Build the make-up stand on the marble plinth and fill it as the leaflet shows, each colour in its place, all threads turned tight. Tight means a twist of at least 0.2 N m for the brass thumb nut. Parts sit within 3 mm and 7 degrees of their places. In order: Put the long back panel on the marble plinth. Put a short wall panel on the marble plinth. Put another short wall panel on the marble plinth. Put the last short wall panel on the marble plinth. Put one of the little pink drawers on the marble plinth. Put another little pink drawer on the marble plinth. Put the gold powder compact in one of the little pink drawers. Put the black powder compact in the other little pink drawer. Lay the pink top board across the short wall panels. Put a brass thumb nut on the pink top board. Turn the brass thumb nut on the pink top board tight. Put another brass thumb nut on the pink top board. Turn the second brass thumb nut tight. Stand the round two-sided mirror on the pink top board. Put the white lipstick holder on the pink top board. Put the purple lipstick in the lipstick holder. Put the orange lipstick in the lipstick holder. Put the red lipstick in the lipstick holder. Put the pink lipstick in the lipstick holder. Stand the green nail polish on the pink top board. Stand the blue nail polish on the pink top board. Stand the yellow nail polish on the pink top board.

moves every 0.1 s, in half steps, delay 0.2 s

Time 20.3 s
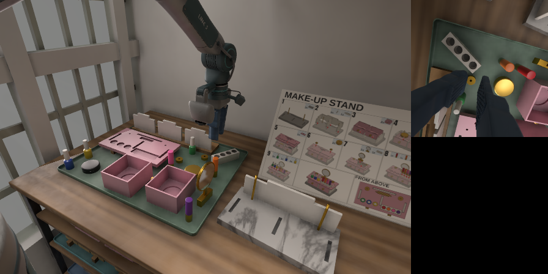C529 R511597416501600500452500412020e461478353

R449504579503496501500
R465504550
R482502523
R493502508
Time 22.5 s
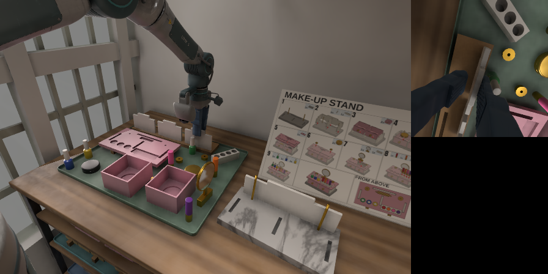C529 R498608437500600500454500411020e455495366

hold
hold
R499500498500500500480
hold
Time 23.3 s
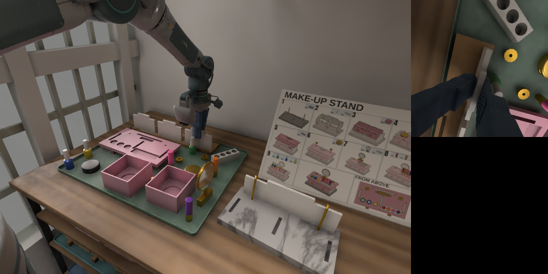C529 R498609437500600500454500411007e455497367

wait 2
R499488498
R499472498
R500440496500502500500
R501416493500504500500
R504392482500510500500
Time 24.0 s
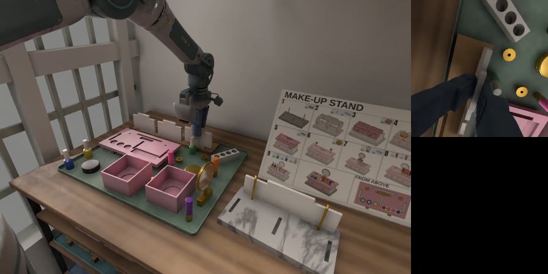C529 R498606437500600500454500411007e455495367

R508386469500518500500
R518394445498534501500
R527418421498550501500
R536458397498566501500
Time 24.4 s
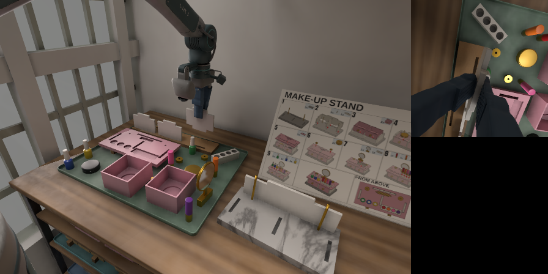C529 R500584433501600501446501416007e453481361

R540492384500574503500
R543526379499576501500
R544544380499576502500
R542558382499576502500
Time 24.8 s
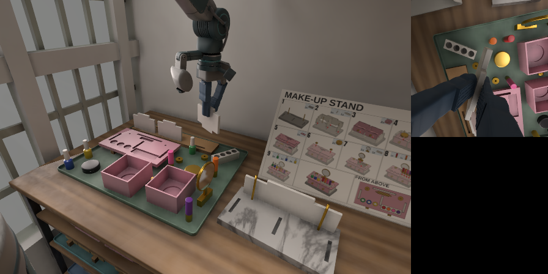C529 R507577413500600501414500450007e455467349

R542562385499574502500
R541564388500572502500
R539564388500572500500
R539562391500570500500
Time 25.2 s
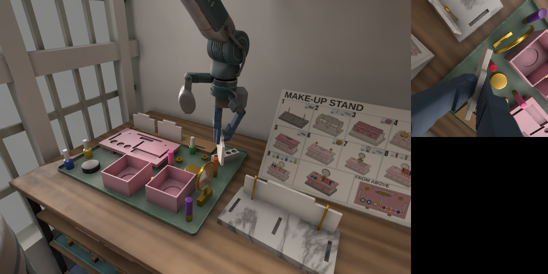C529 R516588389499600501400499500007e462463339

R536556399500566500500
R527544422498550501500
R516528449498532501500
R507514475499516498500
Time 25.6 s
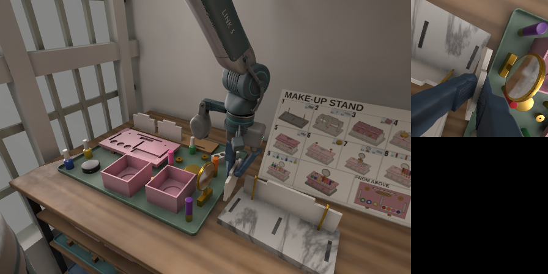C529 R524600368499600502412498547007e470465331

hold
hold
hold
R504504495
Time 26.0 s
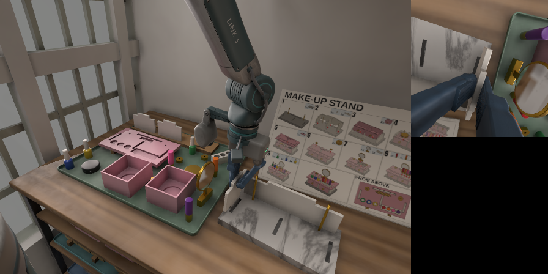C529 R524603364499600502416498554007e473466329

R505506492
R506510491497504499500
R506512491
R505510492497506499500
R504510495
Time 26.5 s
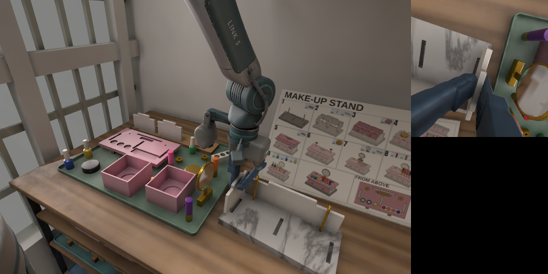C529 R525604364499600502416498555007e474467329

R502510496
R498512501
R498516501
R497520499
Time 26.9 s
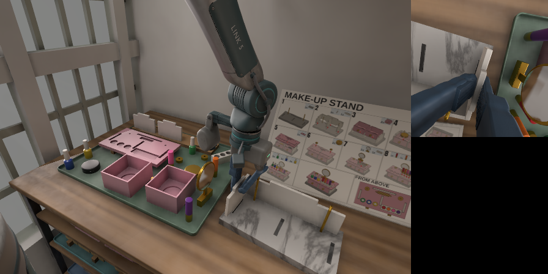C529 R526606363499600501418499557007e475468329

R499500498500500500500
R497500499502498499500
hold
hold
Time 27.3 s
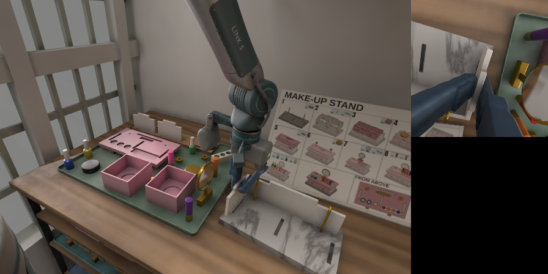C529 R526605363498600500418499558007e475469330

hold
hold
hold
R496496501502498499500
R495490503
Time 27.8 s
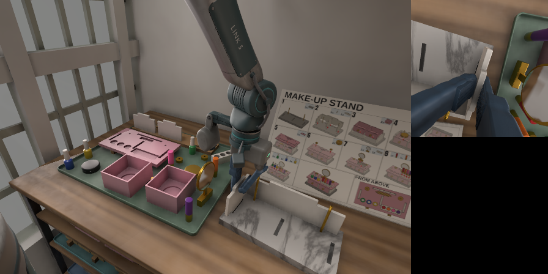C529 R526606363499600500418499557007e475468329

R495486503
R497488502
R497492499
hold
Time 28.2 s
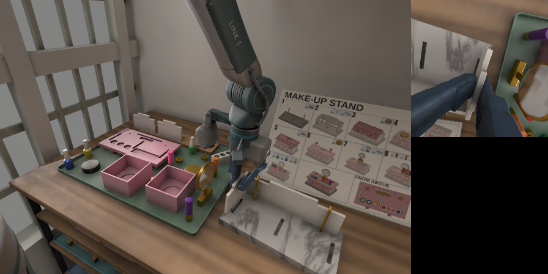C529 R525604363499600501417499556007e474467329

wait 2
R499502498
R501506497
R503510498
R503510498502500499500
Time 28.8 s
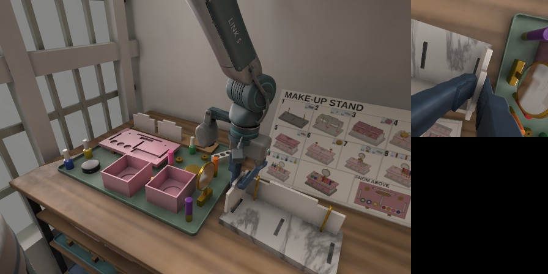C529 R525603363499600501417499556007e473466329

R503510498
R501510497
R499510498
R497510499
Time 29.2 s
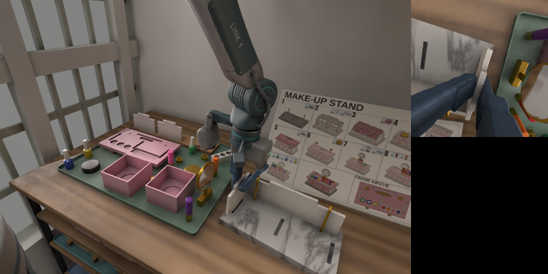C529 R526605363500600501417499556007e474468329

R497512499
R497514499
R497512499
R497510499
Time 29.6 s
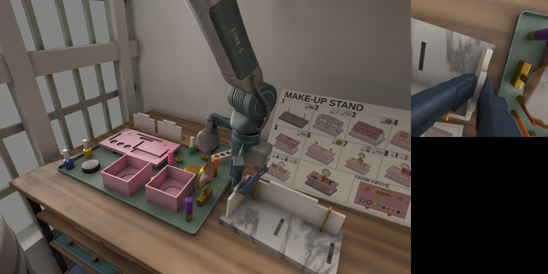C529 R526607363500600502417499556007e475469329

hold
hold
R497500499
hold
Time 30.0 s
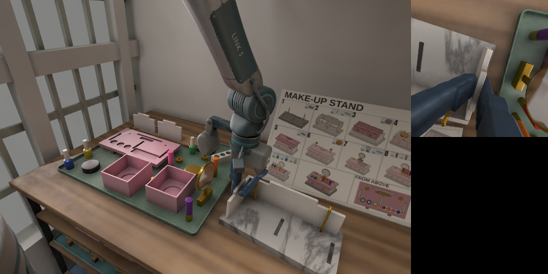C529 R526609363500600501417499556007e476470330

R499500498500500500500
hold
R497500499500500500513
R497500499
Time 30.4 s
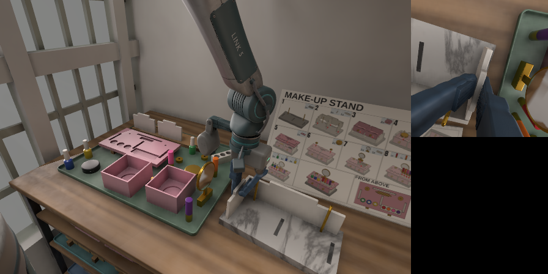C529 R526608363499600501417499556007e476470330

hold
hold
hold
R497494499
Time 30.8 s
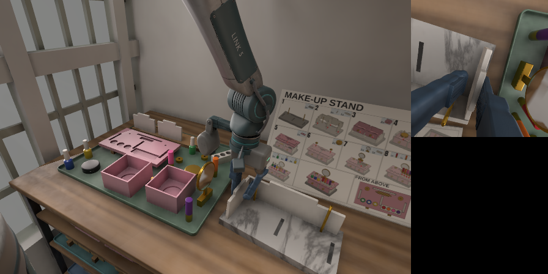C529 R526608363500600501417499556020e476470330

R496484501
R492464510502502499500
R490450524502506499503
R480452557500518500500
R471468591500530500500
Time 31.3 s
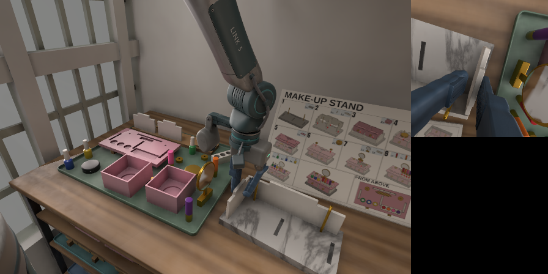C529 R526605364500600501418499557020e474468329

R456486618498542501500
R446496628500548500500
R437502632501552501500
R430502631502554501500
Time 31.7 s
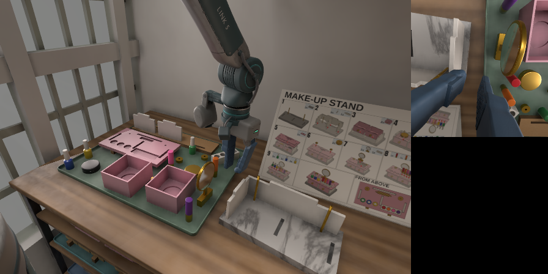C529 R521598380500600501430499571023e468466336

R423502627502558501500
R416500623502560501500
R413500619502560501500
R408502619502560501500
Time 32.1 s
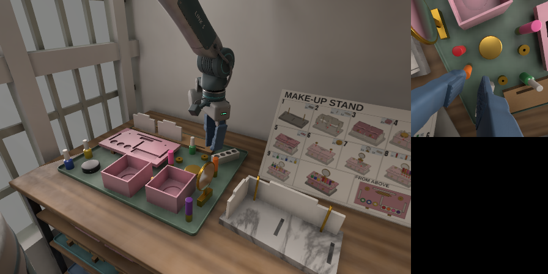C529 R508598407500600500462500592023e460473350

R407502617502562500500
R405502613502562500500
R409502607502560500500
R415502601502554502500
